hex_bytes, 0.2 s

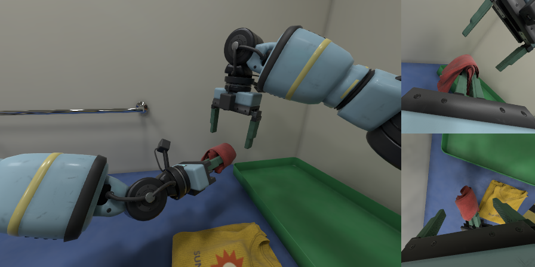R 80 128 379, -8 99 8, 67 12 -73, 110. L 48 193 357, 74 -2 68, 61 -39 -68, 8. Base. Head -8 18. Camera 374, 0 31 95, 100 0 0

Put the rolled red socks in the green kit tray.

7F07F381C7BB8007FE00A7EB7F78037F77F19A3F5F800800800800800
